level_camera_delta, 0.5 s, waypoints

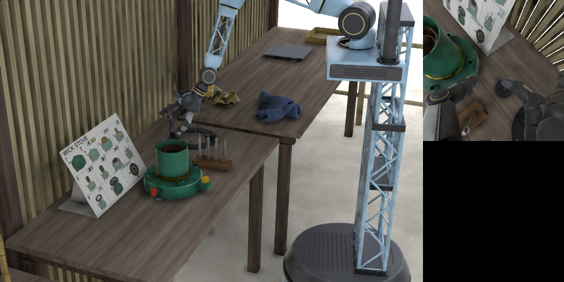R -166 1242 2718, -54 80 -25, -42 0 91, 51, tips 0 -46 176, 30 125 157, 0 28 178, -30 123 158. Base. Camera 1420, 0 43 90, 100 0 0

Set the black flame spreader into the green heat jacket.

R500560536501504499482t500513499i500497502m500491498 B500500500
